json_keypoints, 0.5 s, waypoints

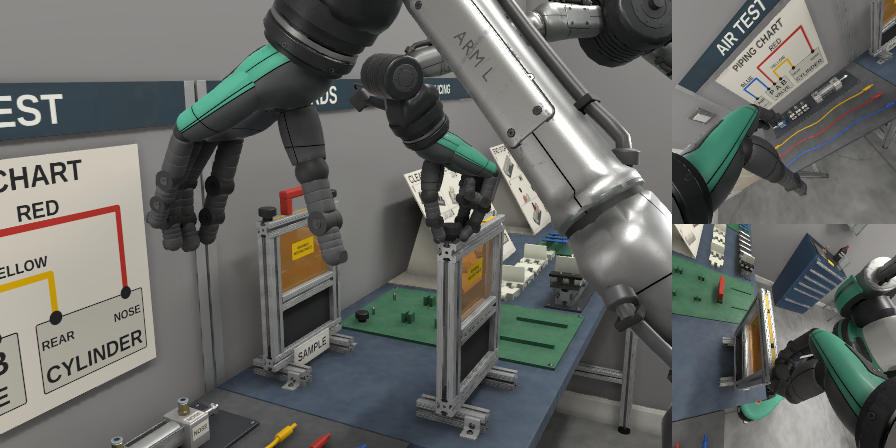R 397 43 277, 1 0 -100, -52 -85 0, 18, tips 15 25 125, 24 59 126, 6 57 125, -10 43 56, -22 42 51. L 381 460 359, 0 0 -100, -100 0 0, 96, tips 15 12 123, 21 -106 124, 4 -106 125, -13 -107 122, -28 -104 102. Base. Camera 105 806 465, 51 -83 -21, -85 -52 -2
{"right": {"points": [396.8, 43.6, 397.3, 407.3, 59.2, 277.3, 387.5, 26.9, 277.4], "thumb": [15.5, 24.8, 124.6], "index": [23.7, 58.6, 125.7], "middle": [6.5, 56.6, 125.5], "ring": [-10.1, 43.3, 56.5], "little": [-22.1, 41.6, 51.3]}, "left": {"points": [380.8, 459.7, 479.2, 322.6, 459.7, 359.3, 438.6, 459.6, 359.1], "thumb": [15.0, 12.0, 123.1], "index": [21.1, -105.7, 124.2], "middle": [4.0, -106.2, 125.3], "ring": [-12.6, -106.9, 121.5], "little": [-28.1, -104.4, 102.2]}, "base": [0.0, 0.0, 0.000]}

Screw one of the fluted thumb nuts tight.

{"right": {"points": [395.5, 43.4, 398.1, 402.0, 52.6, 278.1, 390.1, 33.3, 278.1], "thumb": [17.6, 34.2, 122.6], "index": [22.2, 51.5, 123.5], "middle": [6.2, 52.3, 123.4], "ring": [-10.4, 42.8, 55.6], "little": [-21.8, 41.6, 51.4]}, "left": {"points": [380.7, 459.5, 479.3, 322.5, 459.5, 359.4, 438.5, 459.4, 359.3]}, "base": [0.0, 0.1, 0.000]}
